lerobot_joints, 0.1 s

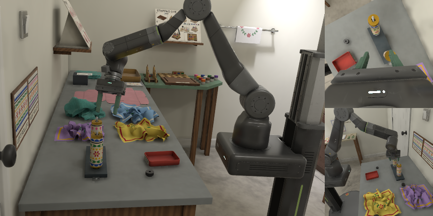R joints 6 46 68 30 66 85, 649 -17 199, 11 44 -89, 97 -23 0, 59. Torso joints 482. Base. Camera 531 1231 592, -8 -96 -28, -100 6 8
{"j1.pos": 5.9, "j2.pos": 45.9, "j3.pos": 67.5, "j4.pos": 29.6, "j5.pos": 65.7, "j6.pos": 85.3, "grip.pos": 54, "t1.pos": 482.1, "forward.pos": 0.0, "left.pos": 0.0, "turn_left.pos": 0.0}

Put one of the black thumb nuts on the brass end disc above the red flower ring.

{"j1.pos": 1.9, "j2.pos": 44.6, "j3.pos": 70.4, "j4.pos": 23.8, "j5.pos": 67.9, "j6.pos": 77.9, "grip.pos": 54, "t1.pos": 482.1, "forward.pos": 0.0, "left.pos": 0.0, "turn_left.pos": 0.0}
